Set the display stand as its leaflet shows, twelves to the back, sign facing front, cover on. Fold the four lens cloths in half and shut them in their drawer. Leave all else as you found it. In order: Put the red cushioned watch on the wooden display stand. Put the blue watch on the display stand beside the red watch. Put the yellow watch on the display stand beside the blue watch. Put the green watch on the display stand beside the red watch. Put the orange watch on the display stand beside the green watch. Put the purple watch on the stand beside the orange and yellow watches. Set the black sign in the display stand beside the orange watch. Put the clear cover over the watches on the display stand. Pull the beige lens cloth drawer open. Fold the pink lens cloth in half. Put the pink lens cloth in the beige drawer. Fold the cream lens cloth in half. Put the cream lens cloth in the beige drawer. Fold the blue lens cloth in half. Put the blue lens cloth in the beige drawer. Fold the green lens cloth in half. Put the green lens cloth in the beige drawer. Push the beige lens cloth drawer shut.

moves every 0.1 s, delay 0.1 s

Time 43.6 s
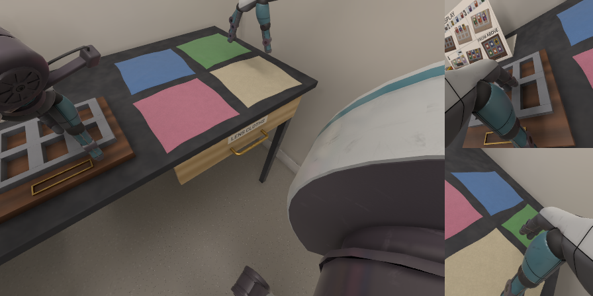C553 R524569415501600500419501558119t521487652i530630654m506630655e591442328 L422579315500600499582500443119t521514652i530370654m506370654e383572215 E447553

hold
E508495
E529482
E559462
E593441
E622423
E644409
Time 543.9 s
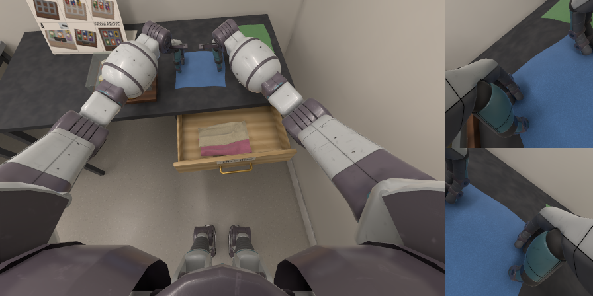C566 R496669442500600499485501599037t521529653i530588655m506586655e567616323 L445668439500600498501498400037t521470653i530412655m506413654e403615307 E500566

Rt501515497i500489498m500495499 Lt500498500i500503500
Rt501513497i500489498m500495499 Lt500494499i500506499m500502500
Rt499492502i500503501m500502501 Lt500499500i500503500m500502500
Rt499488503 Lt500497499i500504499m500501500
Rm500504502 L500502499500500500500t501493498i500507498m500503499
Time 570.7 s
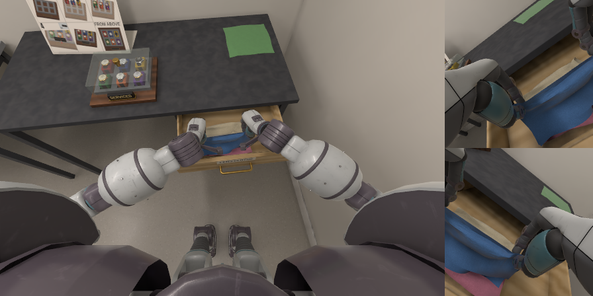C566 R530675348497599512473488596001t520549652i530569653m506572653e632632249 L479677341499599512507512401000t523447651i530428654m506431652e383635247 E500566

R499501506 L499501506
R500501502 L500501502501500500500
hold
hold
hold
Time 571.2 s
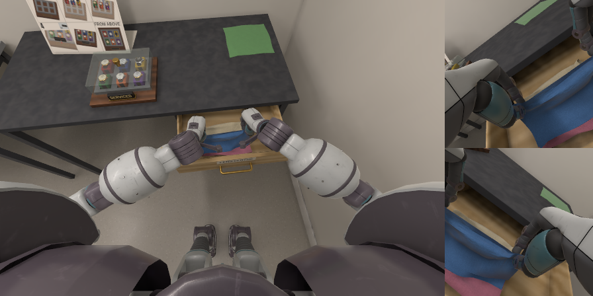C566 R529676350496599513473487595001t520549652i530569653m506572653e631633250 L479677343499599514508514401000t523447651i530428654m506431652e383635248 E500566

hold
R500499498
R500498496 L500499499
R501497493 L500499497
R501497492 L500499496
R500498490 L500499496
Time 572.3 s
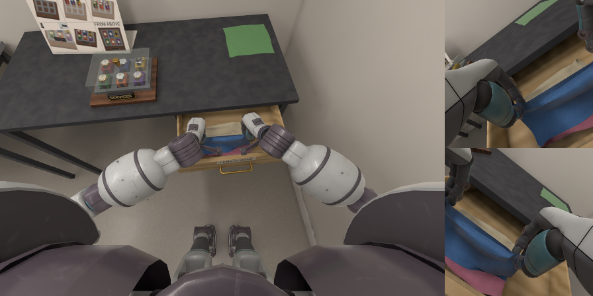C566 R530674344496599513474486595001t520549652i530569653m506572653e633632245 L479677341499599514508514401000t523447651i530429654m506431652e383635246 E500566

R500505501 L500502500
R500505506 L500503502
R500506509 L500503503
R499506509e498501506 L499503503
R499507509e497501506 L499504504
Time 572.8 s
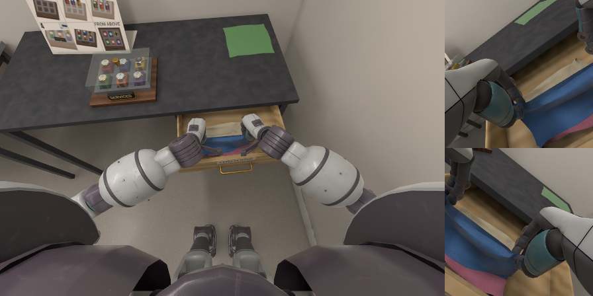C566 R530676345496599513474486595001t520549652i530569653m506572653e633633245 L479678341499599514507514401000t523447651i530429654m506431652e383635246 E500566

R499506511501500500500e497501506 L499506506
R499507512 L499506507
R499508512 L499507508
R499508512 L499507509
R499509512 L499509509501500500500
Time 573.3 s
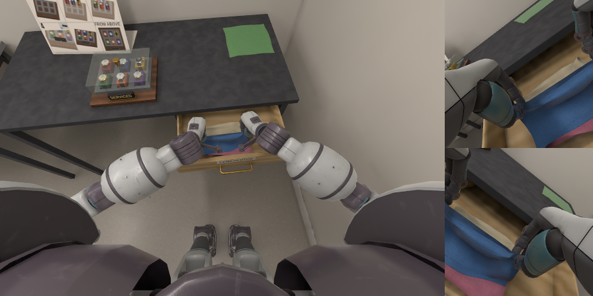C566 R529680350496599514474486595001t520549652i530569653m506572653e631634249 L479681345499599514507514401000t523447651i530429654m506431652e384636247 E500566

R498510513501500501500 L499509508
R499510513 L499509508501500500500
R499509512501500500500 L498508509e500500504
R499509512501500500500 L498509509501500500500e500499504
R499510511501500500500 L498510509e501500503
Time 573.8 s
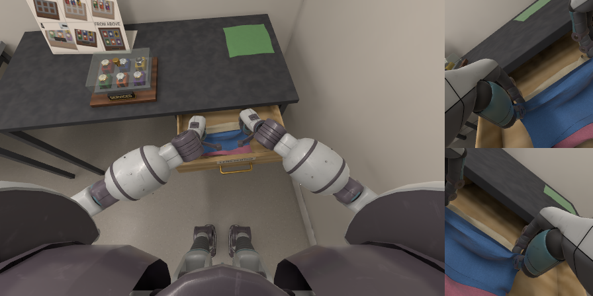C566 R528685357496599514474485595001t520549652i530569653m506572653e627636252 L478685349499599515508515401000t523447651i530429654m506431652e385636249 E500566

R499508510 L499508509e502501502
R499509508501500500500 L499509508501500500500e502501501
R499508509 L499508507e502501501
R499508509 L498508507501500500500e502501501
R499509508501500500500 L499508507501500500500e502501501
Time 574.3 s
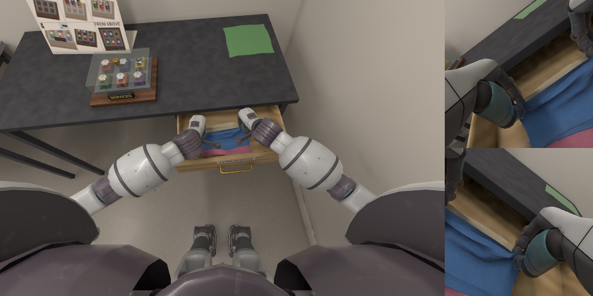C566 R527690362496599516474484595001t520549652i530569653m506572653e624637254 L477690354498599516508516402000t523447651i530429654m506431652e386637250 E500566

R499507508 L499506507e502501502
R499505506 L499505505e501501501
R500503503 L499504502e500501500
hold
hold
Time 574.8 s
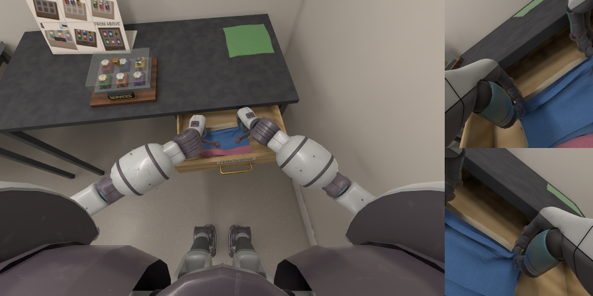C566 R527693365496599516474483595001t520549652i530569653m506572653e622638255 L477693356498599517508517402000t523447651i530429654m506431652e387637250 E500566

hold
R500501500501500501500 L500501500501500500500
R500501500502500501500t503512496i499492497 L500501501503500500500t500491497i500510497
R500502500503500501500t502509497i499494498m500496499 L500502502504500500500t500493498i500508498m500499501
R500502501504500501500t502508497 L500501502504500500500t500494499
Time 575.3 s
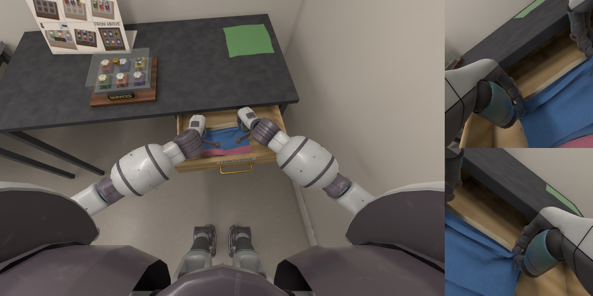C566 R527693365495598518474481595001t520549652i530569653m506572653e622638254 L477693356498598519507519402000t523447651i530429654m506431652e387637250 E500566

R500502501505500501500t502504499i500497499m500498500 L499501502504500500500t500498499i499505498m500499500
R500501501505500501500t502498500i500501500m500501500 L499501503505500500500t499505501i500501499m500498501
R500501501505500501500t501492501i500507501m500504500 L499501503505500500500t499512502i500496500m500495501
R500499501505500501500t500494501i500505501m500503500 L500500502505500500500t499510502i500498501m500497502
R500497501504500501500t500492502i500507501m500505501 L500498501504500500500t499510501i500495501m500495501
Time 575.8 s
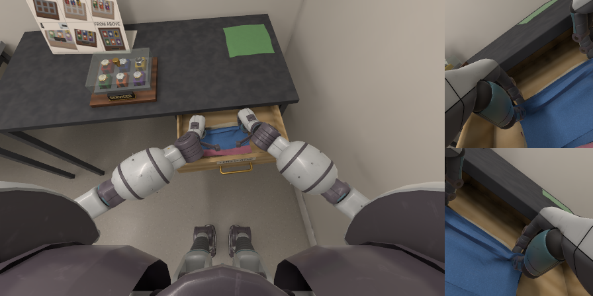C566 R527694366493596525474474593005t522546652i529571654m506573654e622640250 L476694358498596526507526404004t522452652i530428654m506428654e388638248 E500566

R500495500503500501500t500495501 L500495501503499500500t500505500i500496500
R500492499 L500490500i500497500
R500488498t500499500 L500487499501500500500e496497503
R500485498 L500486498e495495504
R500484498 L501484497
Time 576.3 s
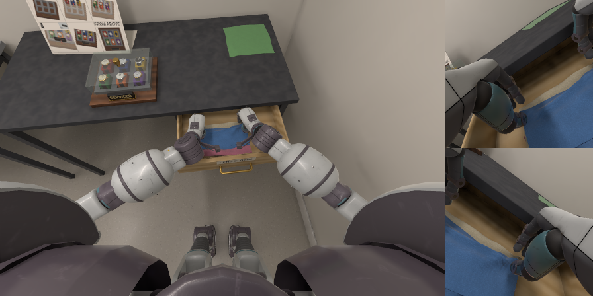C566 R526690366492595530475469592019t521538653i529578655m506577655e622640248 L476690358498595531508531405018t521461653i530422655m506423655e387638246 E500566

R501480497e508493505 L500480496499500501500
R501477496498500500500 L500477494498500501500
R501473496497500499500 L501473494497500500500
R500471496497500499500 L502472493496500499500
R500470496497500499500 L501471494496500500500e495495510
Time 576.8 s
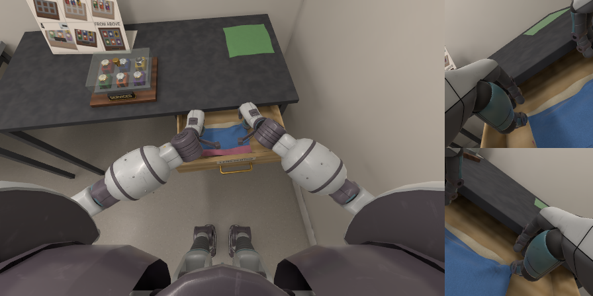C566 R527679365492596528474471592019t521538653i529578655m506577655e626637251 L477679356498596529508529405018t521461653i530422655m506423655e385636248 E500566

R500471496496500499500 L500471496497500500500e496494512
R500472497496500499500 L500472498497500500500e497495513
R500472498496500499500 L500474499496500500500
R500477497 L500478499496500500500
R501481499498500500500 L500482500
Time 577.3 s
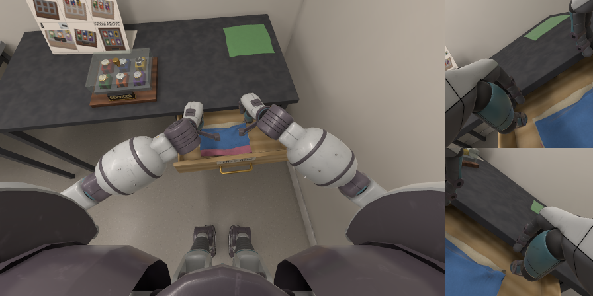C566 R527665362494597522474477594019t521538653i529578655m506577655e629634257 L477665354498597523508523403018t521461653i530422655m506423655e383633253 E500566

R501491499 L500491499
R500496500499500500500
L500499500
hold
L500500501499500500500
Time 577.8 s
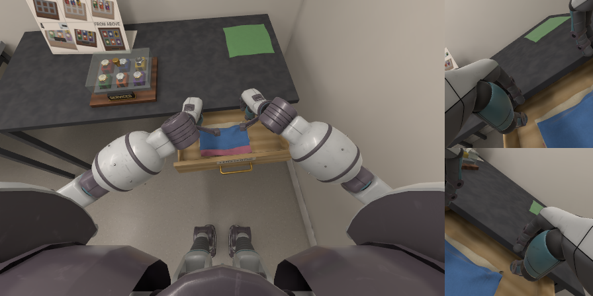C566 R527659362494598520474479594019t521538653i529578655m506577655e629632259 L477660353499598521508521403018t521461653i530422655m506423655e383633255 E500566

hold
R501499503 L501499503
R502498509 L503498509
R506496522501501500500e500495514 L506497522501501500500
R510495537 L509495537502502500500
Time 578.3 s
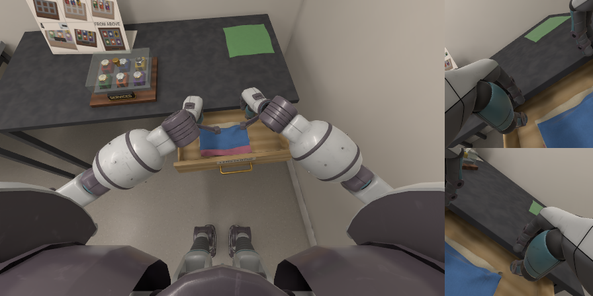C566 R528659364494598520474479594019t521538653i529578655m506577655e629632260 L478659355499598521508521402018t521461653i530422655m506423655e384633257 E500566

R514493548501501501500 L512493548502502501500e517499533
R514493552502501501500 L513493551502502500500e520498536
R515494552 L514493551502502500500e521498535
R516495551503501500500 L515495550502502499500e523498533
R517496550503501501500 L517497551503502500500e524497532
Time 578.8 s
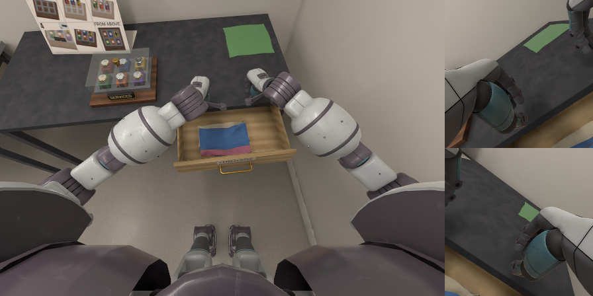C566 R533656387494597522476477594019t521538653i529578655m506577655e627629273 L483656378499597523505523403019t521461653i530422655m506423655e393633273 E500566

R518500550503501501500 L518500551503501500500e525497530
R519501551503501501500 L519502550503501499500e526497529
R520502551504501501500 L519502550504502499500e527496528
R519501551504502501500 L519502551e527495527
R518501550 L519501551504502500500e529493528
